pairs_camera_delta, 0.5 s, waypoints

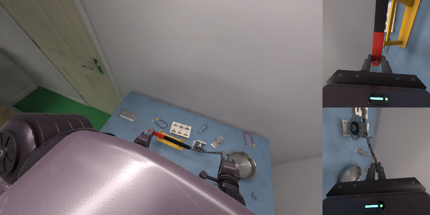R 292 223 560, 35 -39 85, -3 -91 -41, 8. L -54 142 664, 35 -39 85, -20 86 47, 27. Base. Camera 794, 0 -56 -83

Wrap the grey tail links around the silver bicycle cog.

R: position x=+4 y=-8 z=+10 rotation rx=+19.3 ry=+6.9 rz=-4.6 grip=-8 | L: position x=+11 y=-18 z=+23 rotation rx=+19.3 ry=+6.4 rz=-5.0 grip=-27 | base forward=+0 left=+0 turn_left=+0.0
